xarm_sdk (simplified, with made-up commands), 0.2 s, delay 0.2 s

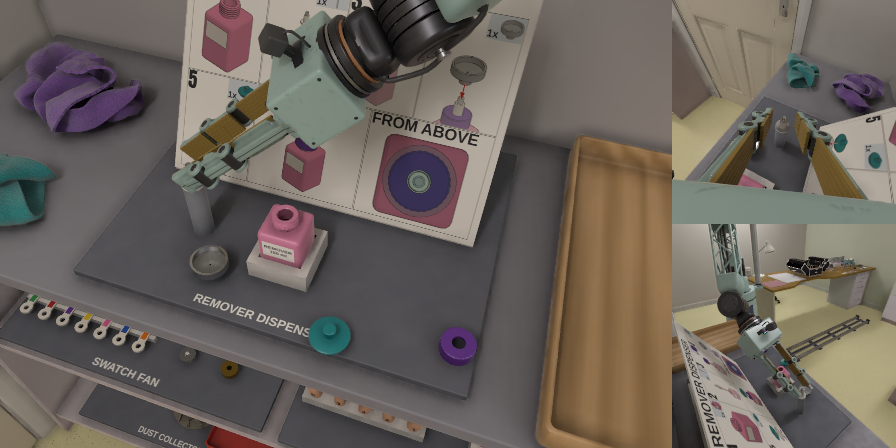R 1058 -229 156, 74 25 -63, 32 -95 0, 46. Camera 719 225 668, 20 -61 -76, -95 -32 1
arm.set_servo_cartesian([1057.8, -228.9, 156.4, 180.0, -51.1, 18.5])
arm.set_gripper_position(221)

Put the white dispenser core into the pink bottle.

arm.set_servo_cartesian([1063.6, -227.1, 144.9, 179.8, -51.3, 18.5])
